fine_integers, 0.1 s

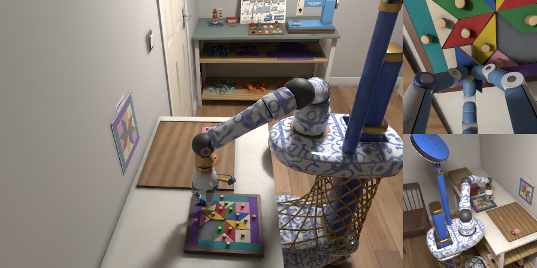R 471 380 863, 0 -1 -100, 65 76 -1, 7, tips 0 -11 146, 10 5 146, -10 5 146. Base. Camera 377 1150 1717, 10 -80 -59, -99 -9 -5
47064,38045,86343,10798,29451,-115,688,0,-1143,14621,1022,530,14588,-1008,528,14647,0,0,0

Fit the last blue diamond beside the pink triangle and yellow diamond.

45492,42127,86017,9664,29857,24,0,0,-374,14248,-3,4,13987,124,-100,14032,-2,18,3
